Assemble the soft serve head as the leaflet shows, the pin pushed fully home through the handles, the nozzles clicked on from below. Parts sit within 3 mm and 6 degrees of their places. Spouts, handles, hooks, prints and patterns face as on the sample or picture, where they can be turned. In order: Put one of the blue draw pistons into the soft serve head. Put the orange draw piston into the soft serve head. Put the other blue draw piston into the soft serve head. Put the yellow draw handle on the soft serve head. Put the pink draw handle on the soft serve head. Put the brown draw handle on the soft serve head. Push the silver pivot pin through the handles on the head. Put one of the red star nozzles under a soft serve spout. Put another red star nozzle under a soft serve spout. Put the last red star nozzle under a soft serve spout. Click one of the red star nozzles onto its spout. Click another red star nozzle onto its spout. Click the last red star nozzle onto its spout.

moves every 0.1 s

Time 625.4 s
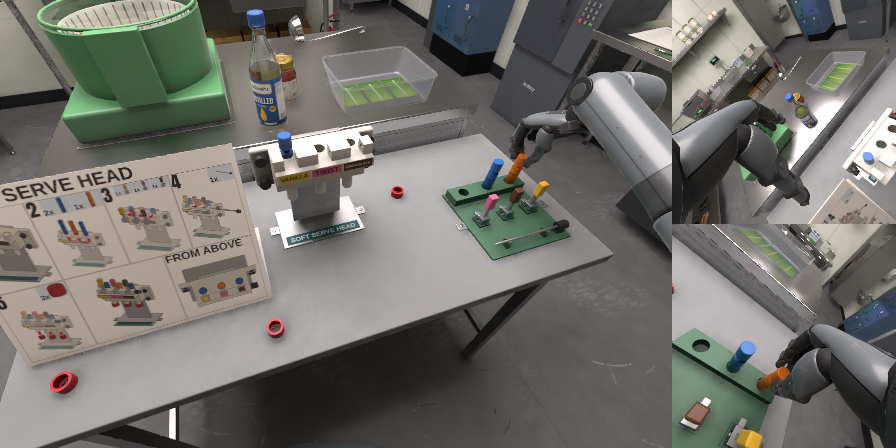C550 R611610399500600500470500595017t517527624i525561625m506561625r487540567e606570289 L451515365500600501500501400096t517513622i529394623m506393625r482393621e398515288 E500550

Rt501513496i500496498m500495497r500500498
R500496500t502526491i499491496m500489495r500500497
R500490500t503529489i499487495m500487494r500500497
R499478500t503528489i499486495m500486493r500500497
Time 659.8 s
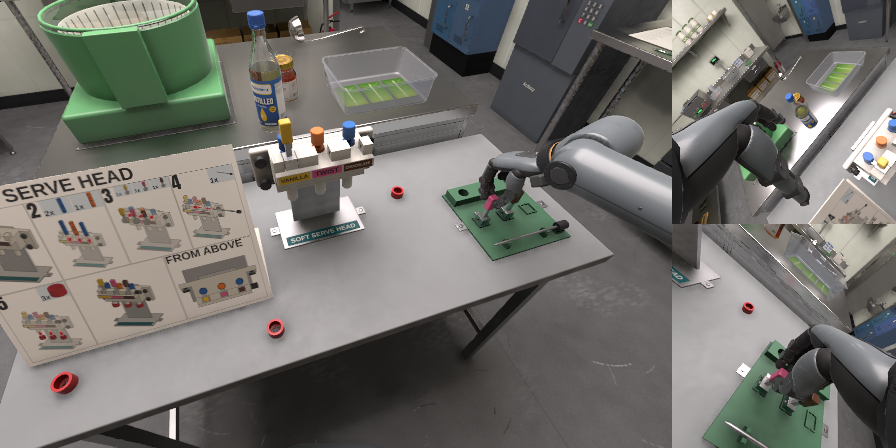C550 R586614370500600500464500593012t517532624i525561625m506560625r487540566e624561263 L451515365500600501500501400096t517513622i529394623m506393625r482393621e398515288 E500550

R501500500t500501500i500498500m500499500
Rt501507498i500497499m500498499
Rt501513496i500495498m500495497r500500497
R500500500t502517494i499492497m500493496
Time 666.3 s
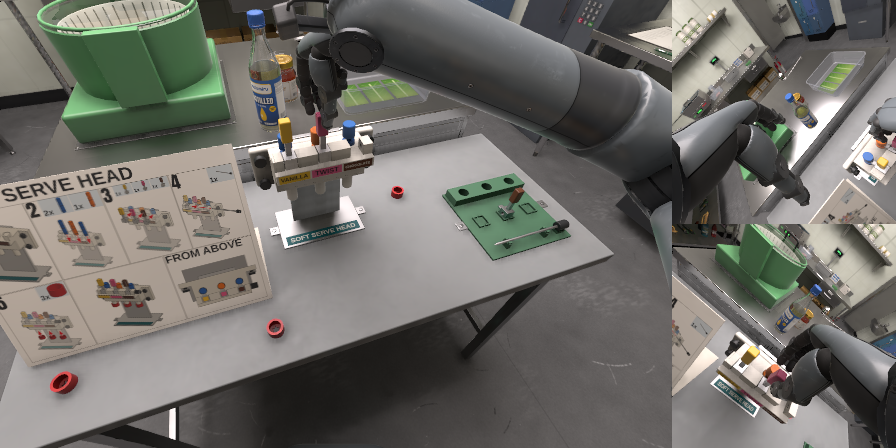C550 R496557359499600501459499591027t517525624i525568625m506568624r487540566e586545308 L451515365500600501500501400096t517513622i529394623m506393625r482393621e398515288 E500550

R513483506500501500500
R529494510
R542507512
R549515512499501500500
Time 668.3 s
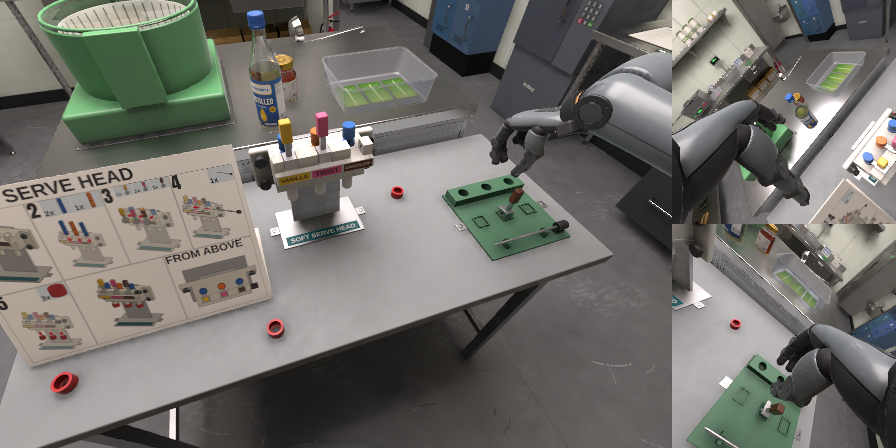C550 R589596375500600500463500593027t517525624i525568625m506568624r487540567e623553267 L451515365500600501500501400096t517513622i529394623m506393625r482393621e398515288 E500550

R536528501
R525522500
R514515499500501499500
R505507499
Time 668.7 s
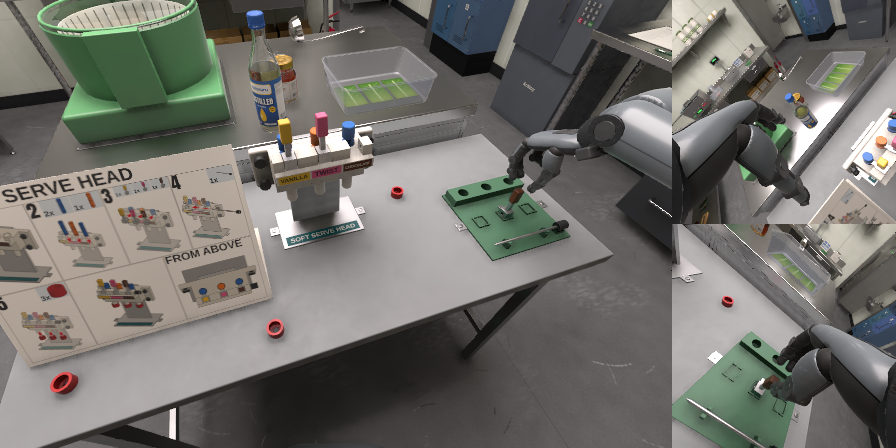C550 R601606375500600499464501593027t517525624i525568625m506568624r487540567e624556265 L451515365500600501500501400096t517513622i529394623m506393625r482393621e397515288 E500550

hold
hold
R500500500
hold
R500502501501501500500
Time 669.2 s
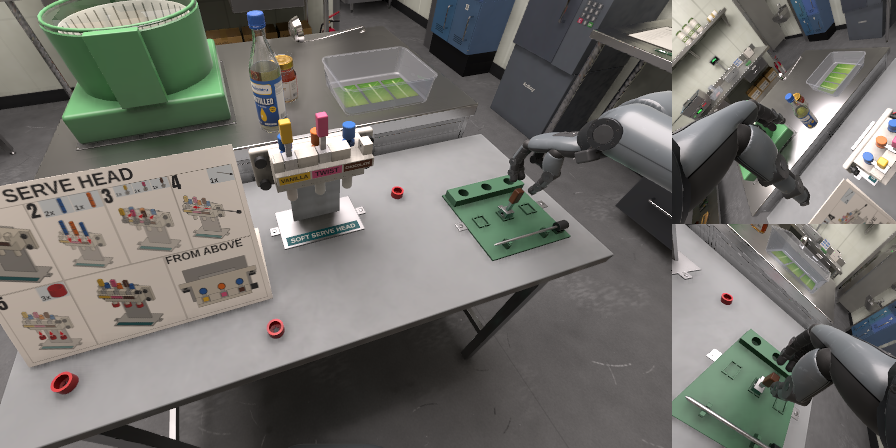C550 R601607375500600499464501593027t517525624i525568625m506568624r487540567e624556265 L451515365500600501500501400096t517513622i529394623m506393625r482393621e398515288 E500550

R500505501
R500509501500502500500
R500512501500503500500
R500514501
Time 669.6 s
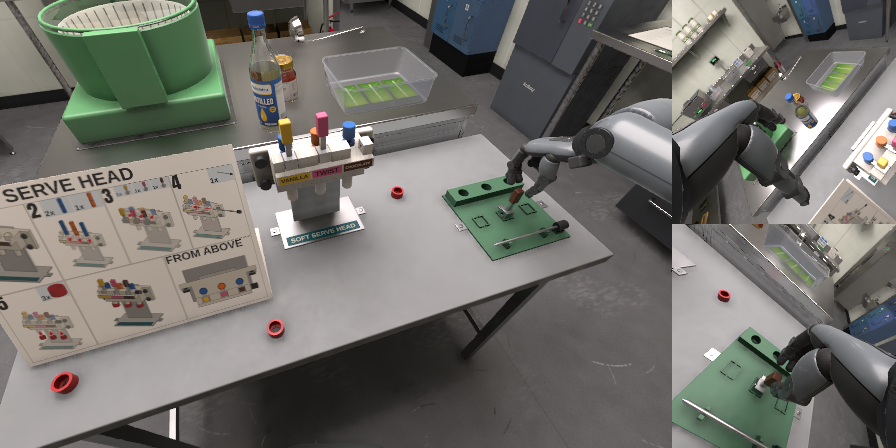C550 R601610376500600500467500594027t517525624i525568625m506568624r487540567e624558265 L451515365500600501500501400096t517513622i529394623m506393625r482393621e398515288 E500550

R500513500t500504500i500496500m500498501
R500509500t500506500i499494500m500496501
R500505500i499494500m500495500
Rt500505500i499494500m500494500
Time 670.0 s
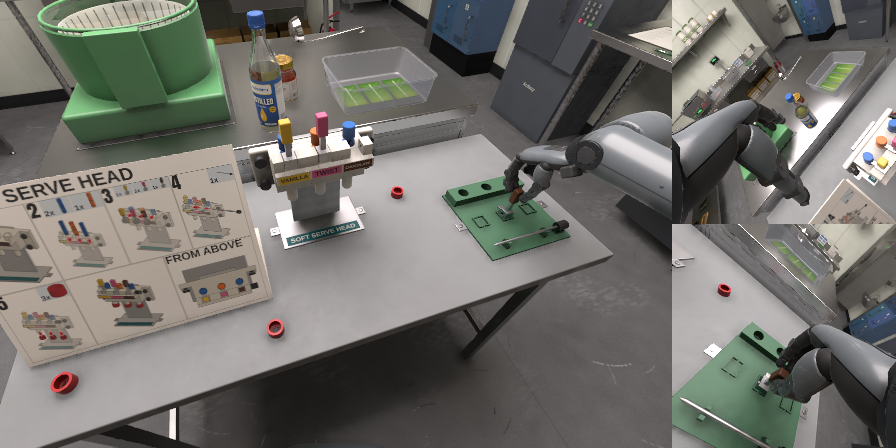C550 R601615376500600500467500595018t517530624i525563625m506565625r487540567e623559265 L451515365500600501500501400096t517513622i529394623m506393625r482393621e398515288 E500550

Rt500505500i499494500m500494500
Rt500505500i499494500m500494500
Rt500500499i500498499m500494499
Rt501506498i500496498m500498498
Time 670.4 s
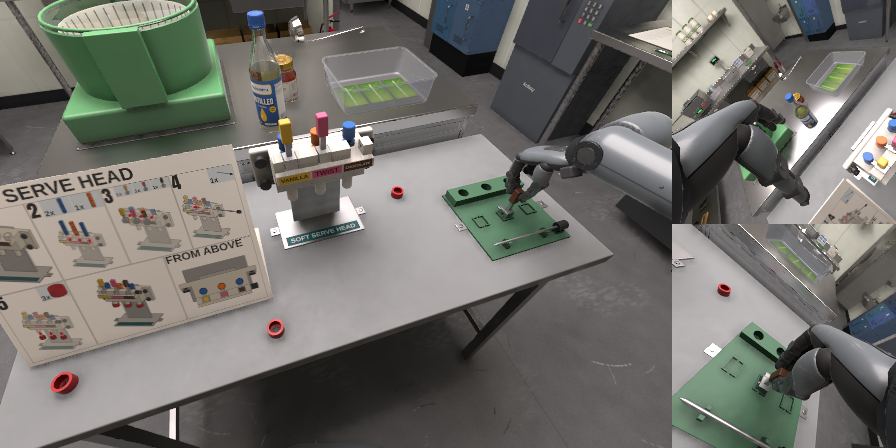C550 R601615376500600500467500595012t516531624i525559626m506559626r487540567e623559265 L451515365500600501500501400096t517513622i529394623m506393625r482393621e398515288 E500550

Rt502512496i500494497m500496497r500500498
Rt502519494i499492497m500495497r500500497
R500495500m500493497
R499489499i499491497r500500497
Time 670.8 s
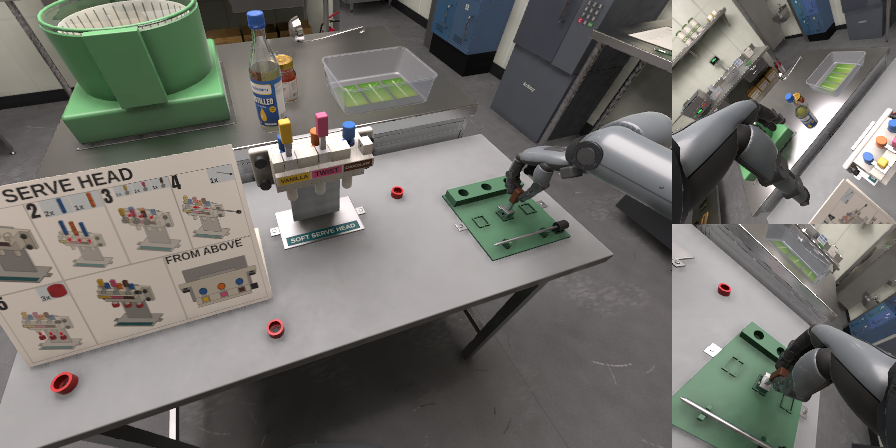C550 R601614376500600500467500595010t516533623i525559625m506559624r487540564e623559265 L451515365500600501500501400096t517513622i529394623m506393625r482393621e398515288 E500550

R496475498r500500497
R491462496
R484455492r500500497
R475456488
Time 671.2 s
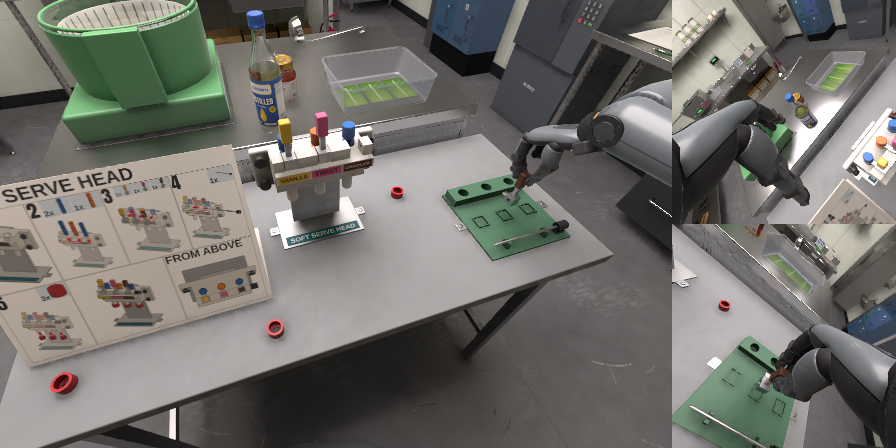C550 R597600374500600501467500595009t516533623i525559625m506559624r487540561e624553263 L451515365500600501500501400096t517513622i529394623m506393625r482393621e397515288 E500550

R468460486499499500500e502481495
R464463484r500501498e500482499
R461467483
R459470483
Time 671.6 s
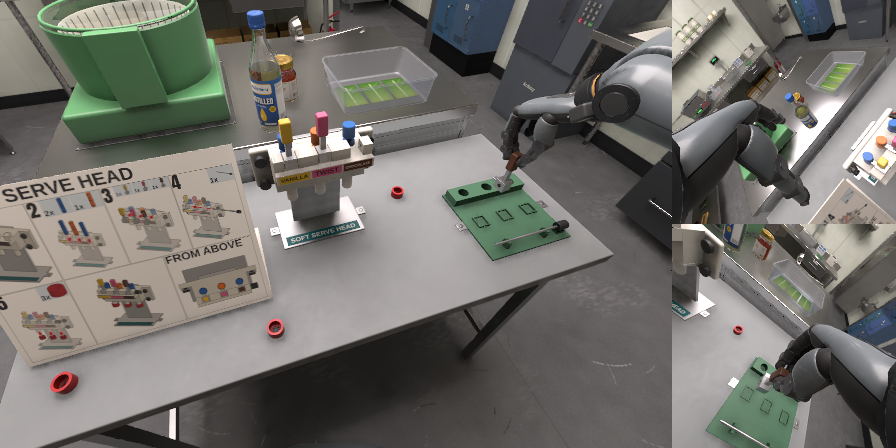C550 R582583367500600500467500594009t516533623i525559625m506559624r487541558e625546262 L451515365500600501500501400096t517513622i529394623m506393625r482393621e398515288 E500550

R457472483t503516495r500501498
R456474482500499500500
R455476482
R454477483
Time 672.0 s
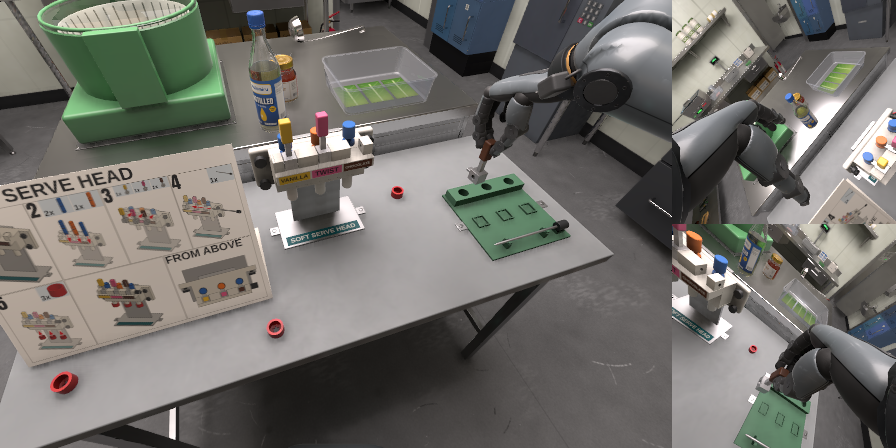C550 R562572360500600500466500594009t516533623i525559625m506559624r487542557e624544266 L451515365500600501500501400096t517513622i529394623m506393625r482393621e398515288 E500550

R453479483
R452481484500499500500
R452482484
R451483485e481500533
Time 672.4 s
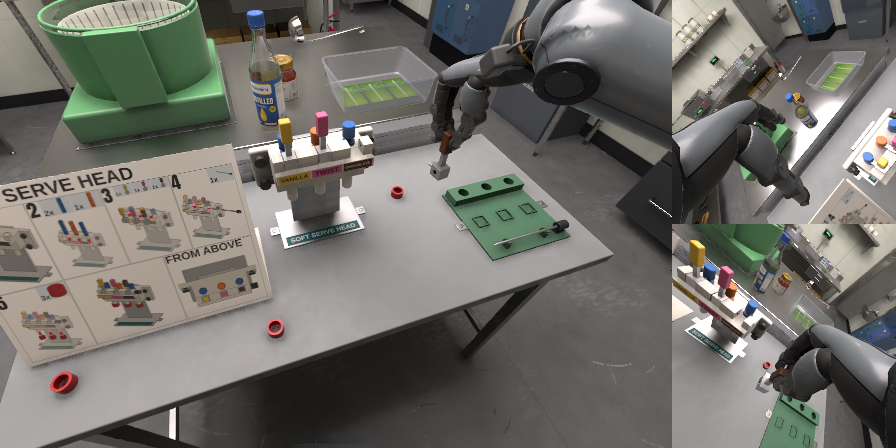C550 R541563353500600500465500594009t516533623i525559625m506559624r487542557e618546278 L451515365500600501500501400096t517513622i529394623m506393625r482393621e398515288 E500550

R450485488499499501500e477498535
R449488491e471496537
R454493498500499500500e470497534
R461497505e472500529
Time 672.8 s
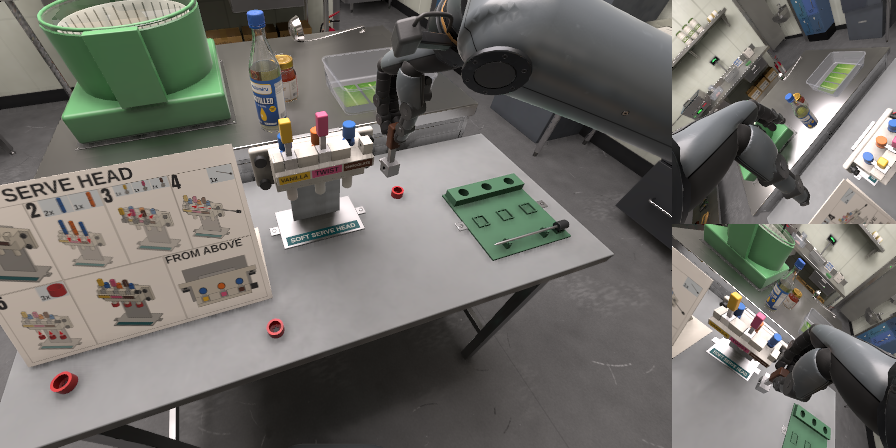C550 R520558349500600500464500593009t516533623i525559625m506559624r487542557e607545293 L451515365500600501500501400096t517513622i529394623m506393625r482393621e398515288 E500550

R474501512
R487502515
R494502513
R497500508
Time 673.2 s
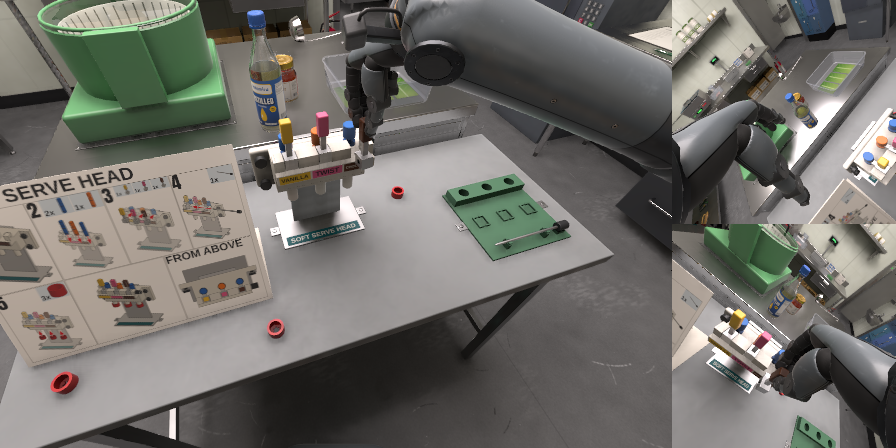C550 R512559355500600499464501593009t516533623i525559625m506559624r487542557e599546300 L451515365500600501500501400096t517513622i529394623m506393625r482393621e398515288 E500550

R499500503
hold
hold
R500499500
hold
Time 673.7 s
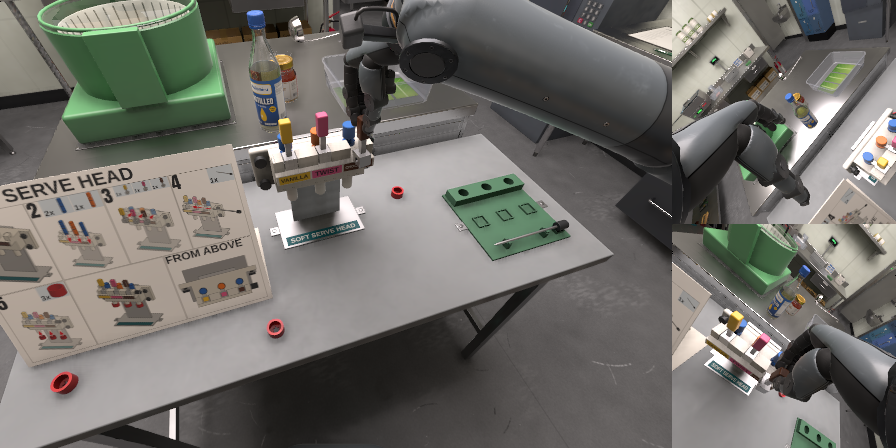C550 R511559356500600500464500593009t516533623i525559625m506559624r487542557e599546300 L451515365500600501500501400096t517513622i529394623m506393625r482393621e398515288 E500550

R500500502501504501500
R500500503501507501500
R500501504500508501500
R500501505500507502500
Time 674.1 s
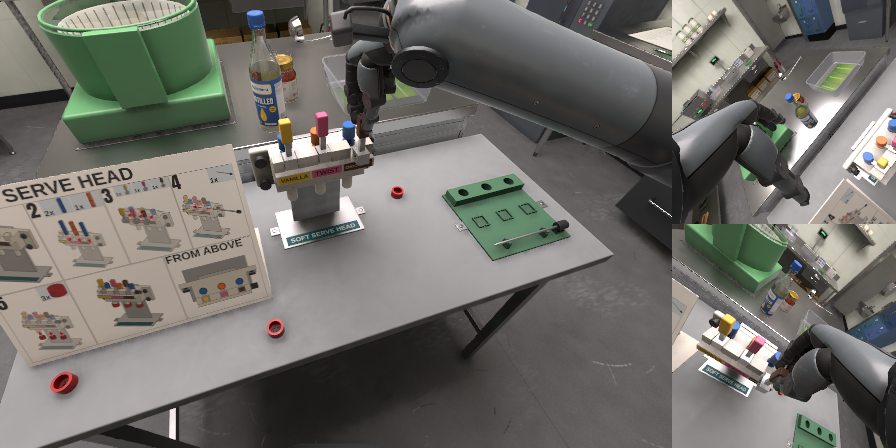C550 R511559357498600500474499596009t516533623i525559625m506559624r487542557e598546301 L451515365500600501500501400096t517513622i529394623m506393625r482393621e398515288 E500550

R499501506500505501500
R498501506
R497500507
R497500508
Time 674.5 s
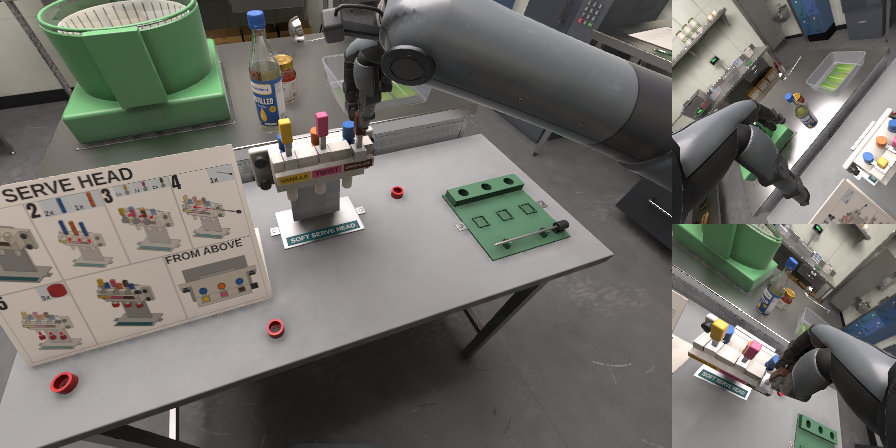C550 R510560360497600500476499597009t516533623i525559625m506559624r487542557e596546302 L451515365500600501500501400096t517513622i529394623m506393625r482393621e398515288 E500550

R498500509
R498500508
R498500506
R498500504
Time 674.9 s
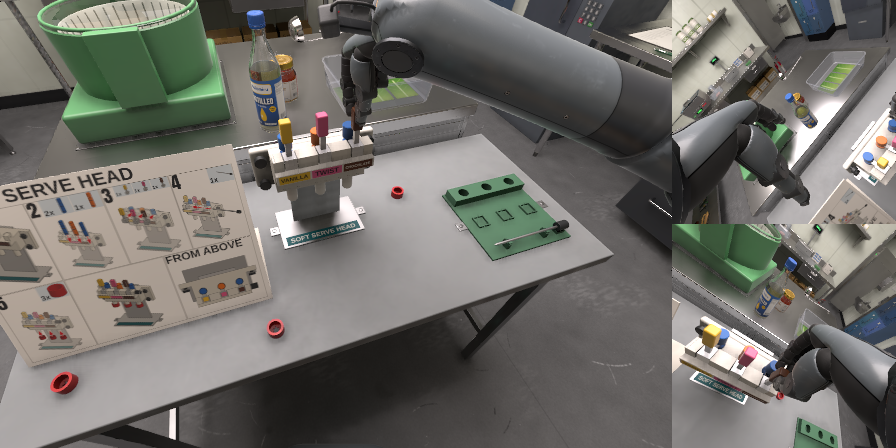C550 R510560364497600500476499597009t516533623i525559625m506559624r487542557e594546304 L451515365500600501500501400096t517513622i529394623m506393625r482393621e398515288 E500550

hold
R500500500
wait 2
Rt502508498i500496499m500497499r500501500
Rt500501500i500499500m500499500r500500501
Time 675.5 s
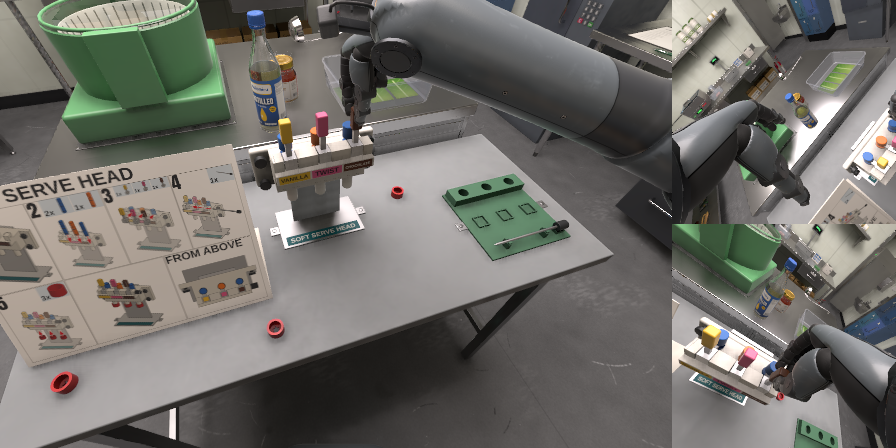C550 R509560364497600501476499597010t516533623i525559625m506559624r487542557e594546304 L451515365500600501500501400096t517513622i529394623m506393625r482393621e398515288 E500550

Rt500499500i500501500m500501500r500499500
Rt500498500i500502500m500502500r500499500
Rt500498500i500502500m500503500
Rt500498500i500503500m500503500
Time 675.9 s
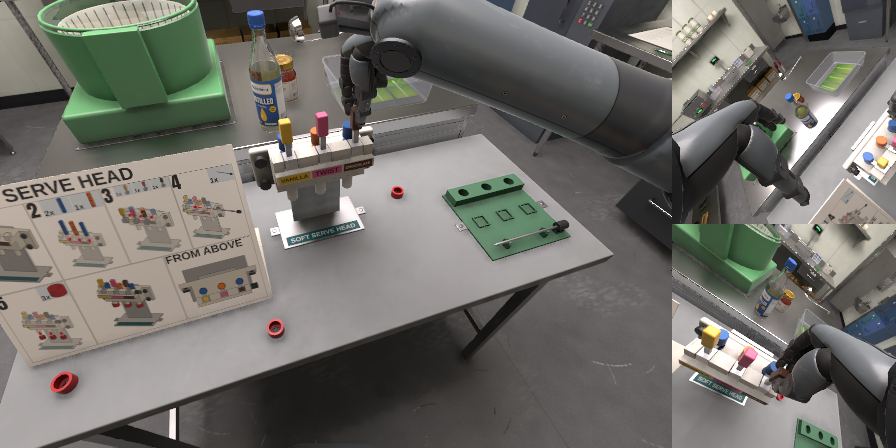C550 R509560364497600501476499597015t516530624i525561625m506562625r487541557e594546304 L451515365500600501500501400096t517513622i529394623m506393625r482393621e398515288 E500550

Rt500494500i501507500m500507500r500500504
Rt500495500r500499505
Rt500497500r500498506
Rr500499506
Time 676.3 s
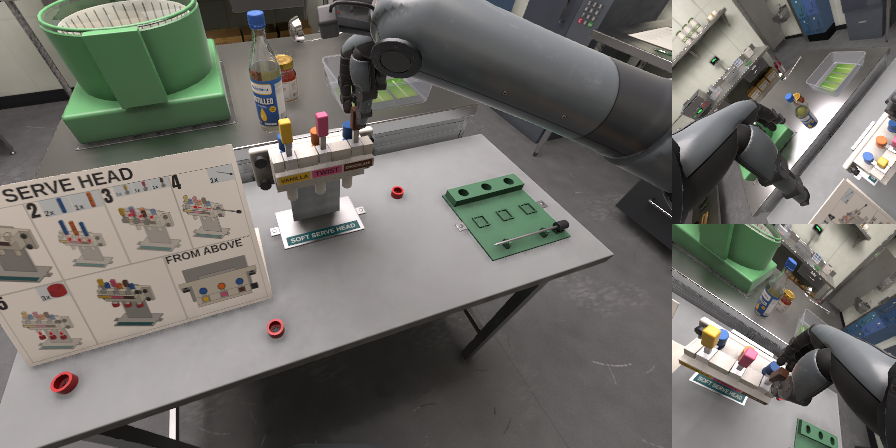C550 R509560364497600500476499597026t516526624i525568625m506568625r487540562e594546304 L451515365500600501500501400096t517513622i529394623m506393625r482393621e398515288 E500550

Rr500500505
hold
hold
hold
R500496500
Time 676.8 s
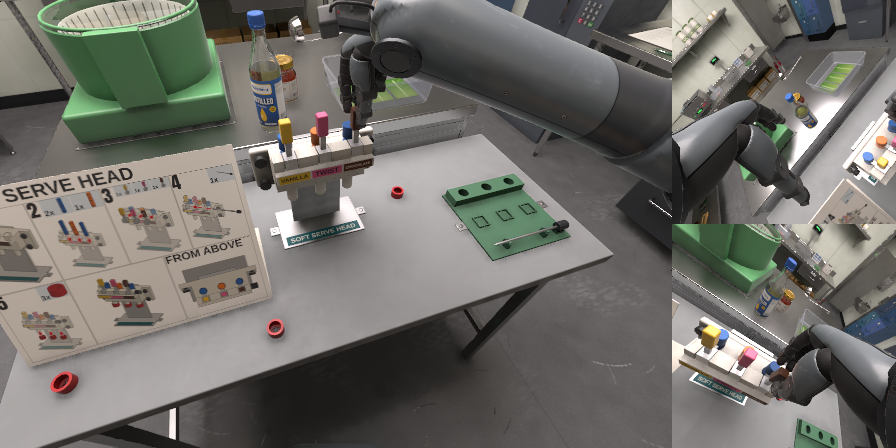C550 R509560364497600500476499597026t516526624i525568625m506568625r487540566e594546304 L451515365500600501500501400096t517513622i529394623m506393625r482393621e398515288 E500550

R500492500
R500485500
R500478500
R500470500
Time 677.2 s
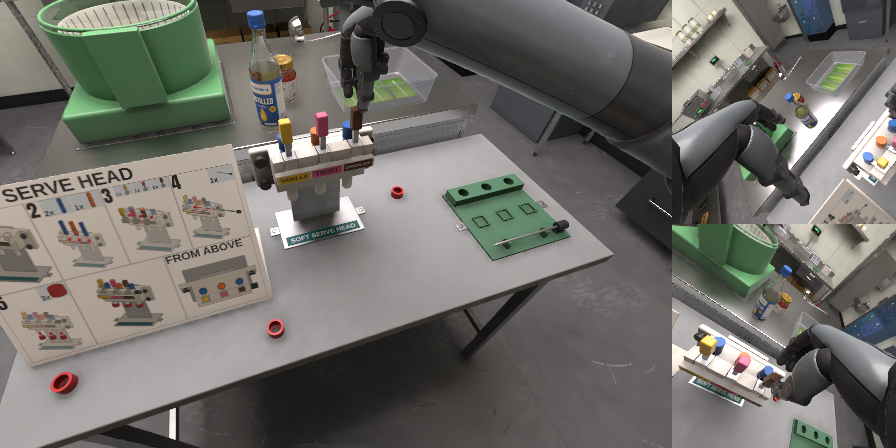C550 R510552364497600500476499597026t516526624i525568625m506568625r487540566e593543304 L451515365500600501500501400096t517513622i529394623m506393625r482393621e398515288 E500550

R500467499
R499473499
R500483500
R500492500
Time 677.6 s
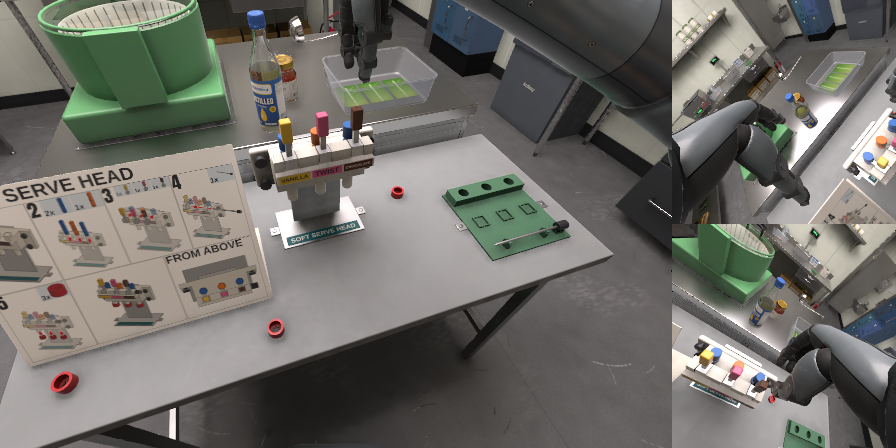C550 R509542364497600500476499597026t516526624i525568625m506568625r487540566e590538306 L451515365500600501500501400096t517513622i529394623m506393625r482393621e398515288 E500550

hold
hold
hold
B503500498
B513500491
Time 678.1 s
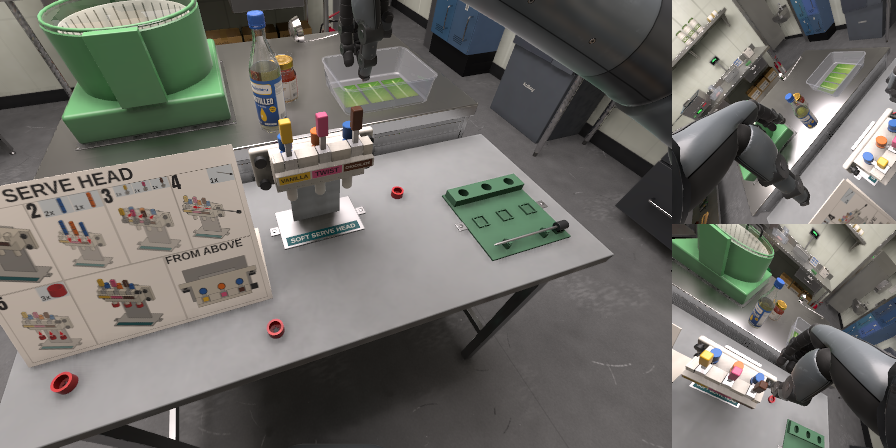C549 R509542364497600500476499597026t516526624i525568625m506568625r487540566e590538306 L451515365500600501500501400096t517513622i529394623m506393625r482393621e398515289 E500550

B527500480
R502503505500500500500 L502503506 B540499470
B549498463
R503503506 B554498461
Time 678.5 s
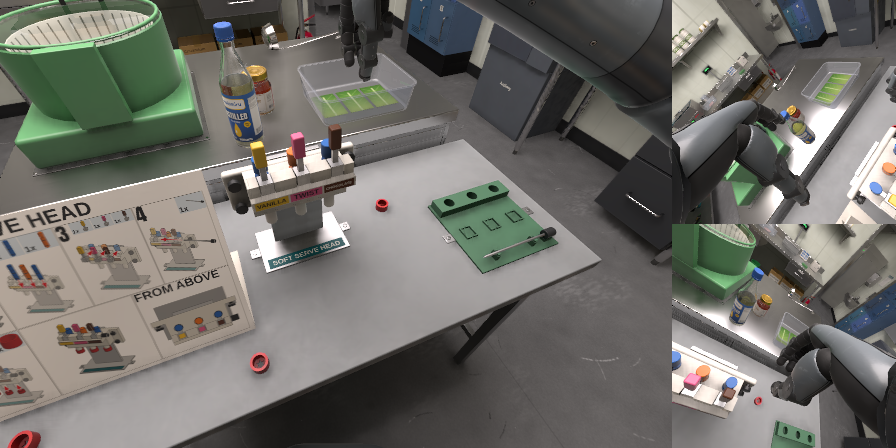C550 R510542364498600501476498597026t516526624i525568625m506568625r487540566e590538306 L452515365500600501500501400096t517513622i529394623m506393625r482393621e398515289 E500550

B555498463
B551498466
B544499470
B533499478
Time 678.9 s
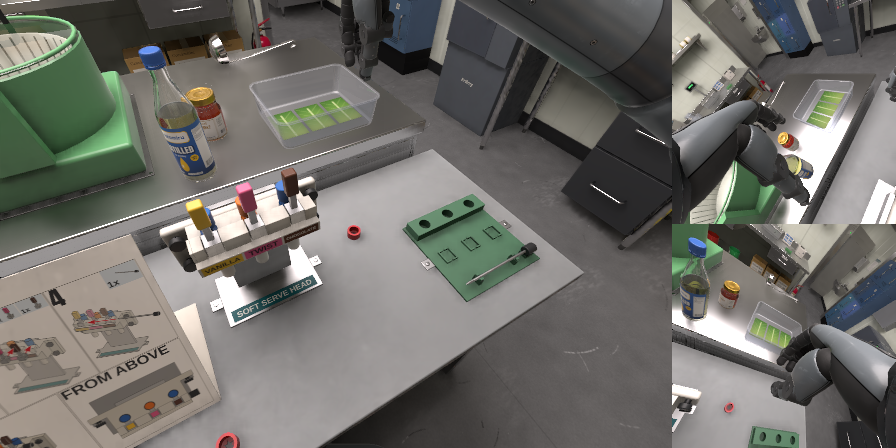C550 R510542364497600501476499597026t516526624i525568625m506568625r487540566e590538305 L452516365500600501500501400096t517513622i529394623m506393625r482393621e398515288 E500550

L500498497 B519500487
R499498496 L499497495
hold
hold
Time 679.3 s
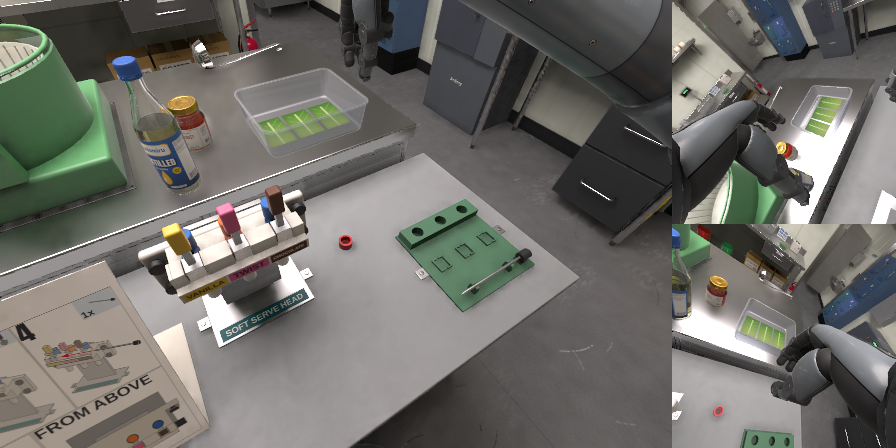C550 R509542364497600501476499597026t516526624i525568625m506568625r487540566e590538306 L451515365500600501500501400096t517513622i529394623m506393625r482393621e398515288 E500550

L499500499
hold
R501502503
hold
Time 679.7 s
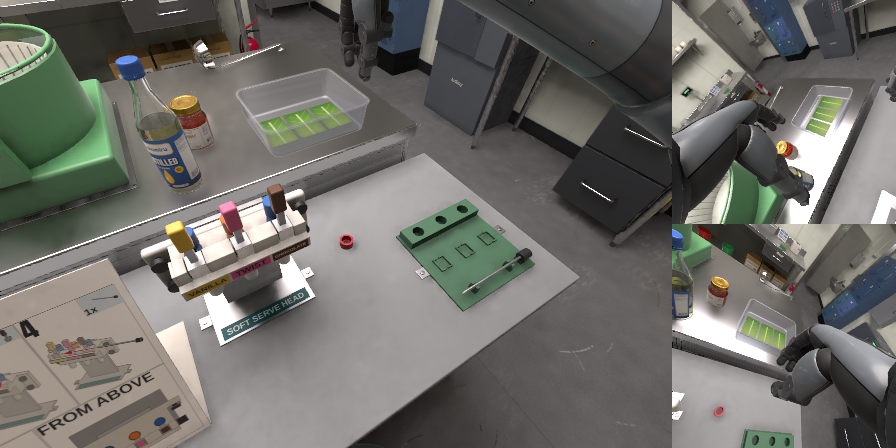C550 R509542364497600501476499597026t516526624i525568625m506568625r487540566e590538305 L451515365500600501500501400096t517513622i529394623m506393625r482393621e398515288 E500550

hold
hold
hold
R506505500499500502500t501496500i500504500m500504500
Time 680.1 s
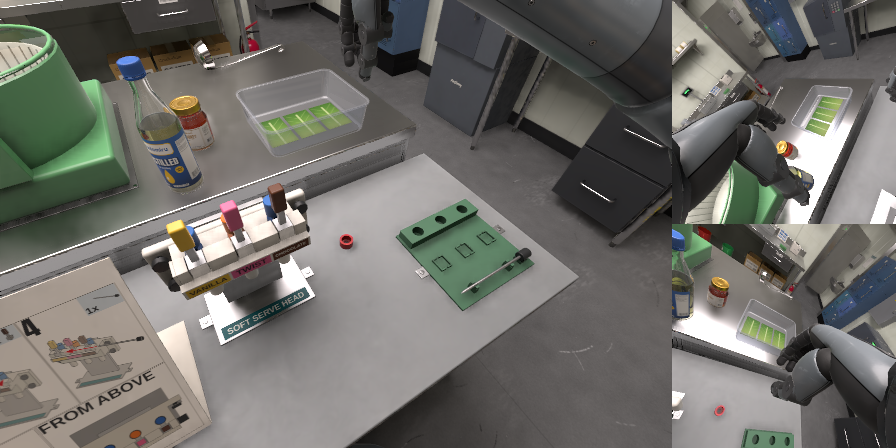C550 R509542364497600501476498597026t516526624i525568625m506568625r487540566e590538306 L451515365500600501500501400096t517513622i529394623m506393625r482393621e398515288 E500550

R513510498499499504500
R524518496498498507500
R534525494497497509500
R540530493496497511500
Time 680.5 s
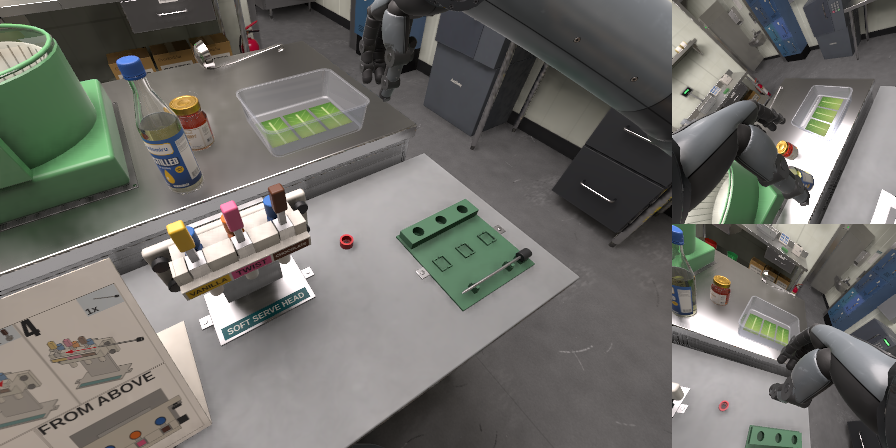C550 R519550362488599498474499596034t517522624i526572625m506572625r487540566e601545299 L451515365500600501500501400096t517513622i529394623m506393625r482393621e398515288 E500550

R542532493495497511500
R542532493496497511500
R541532493496497511500
R542531493496497510500
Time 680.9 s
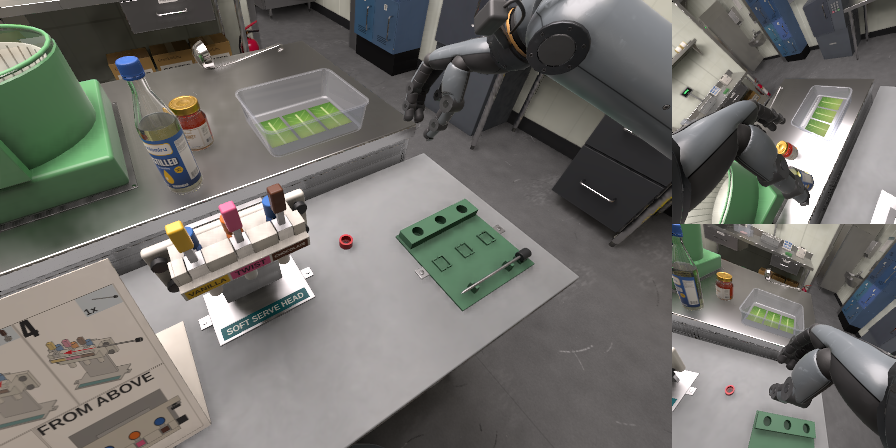C550 R537564359472596492469499595034t517522624i526572625m506572625r487540566e617555280 L451515365500600501500501400096t517513622i529394623m506393625r482393621e398515288 E500550

R543532493496497510500
R542532494496497510500
R542532494496497510500
R543532494496497510500
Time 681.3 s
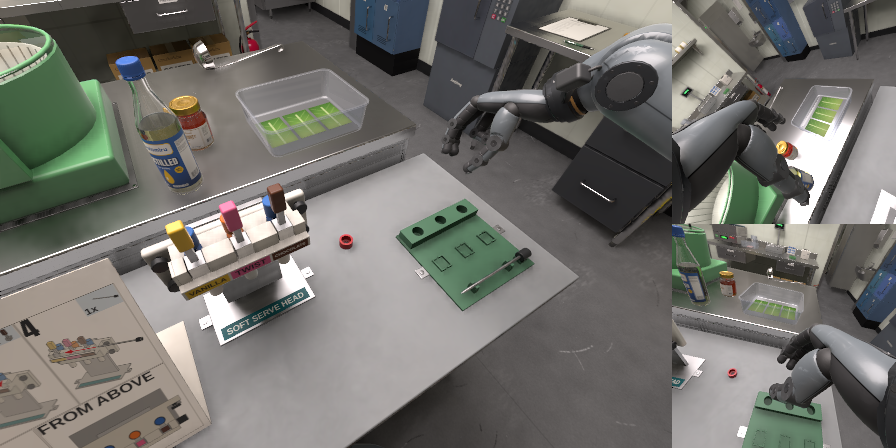C550 R555577356458589485465499594034t517522624i526572625m506572625r487540566e624559263 L451515365500600501500501400096t517513622i529394623m506393625r482393621e397515288 E500550

R543533493496497510500
R542533493496497511500
R542533494496497511500
R541533494496496511500e497519493
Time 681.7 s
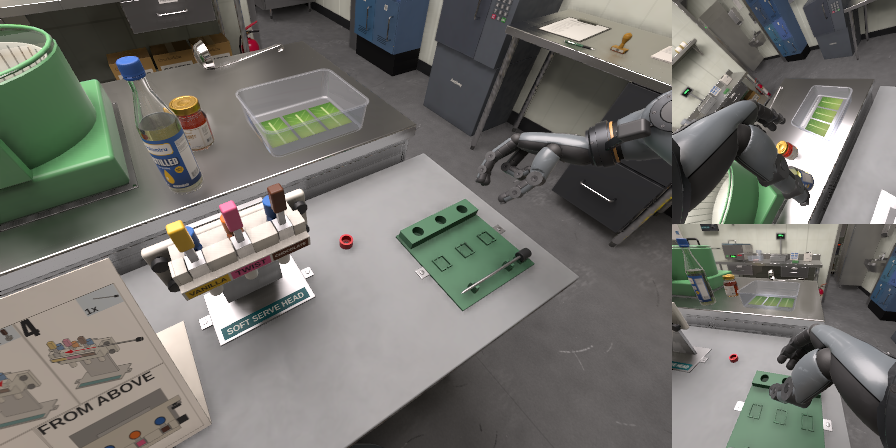C550 R573591352444580478461498592034t517522624i526572625m506572625r487540566e625567254 L451515365500600501500501400096t517513622i529394623m506393625r482393621e398515288 E500550

R541534494495496511500
R541534495495496511500
R539535495495496513500
R537535495495495514500
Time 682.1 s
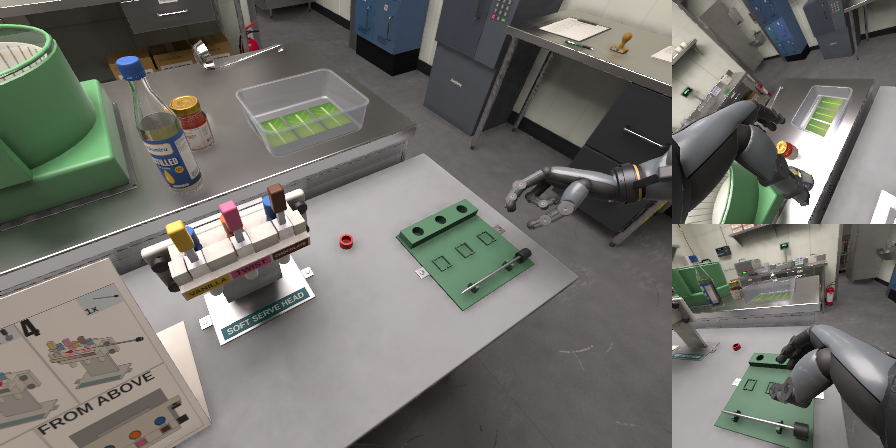C550 R591606349432567470456496590034t517522624i526572625m506572625r487540566e622576255 L451515365500600501500501400096t517513622i529394623m506393625r482393621e398515288 E500550

R534536496495495514500
R527532498495496514500
R518527499495496513500
R509518500496496510500
